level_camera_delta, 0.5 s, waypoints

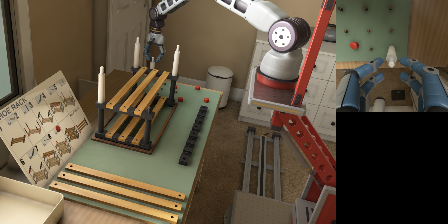R 0 703 1858, 0 100 0, -97 0 25, 33, tips 18 -24 146, 18 24 146, -18 24 146, -18 -25 146. Base. Camera 855, 5 49 87, 99 -11 0

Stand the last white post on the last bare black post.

R500531500500500500487t500507500i500493500m500492500r500510500
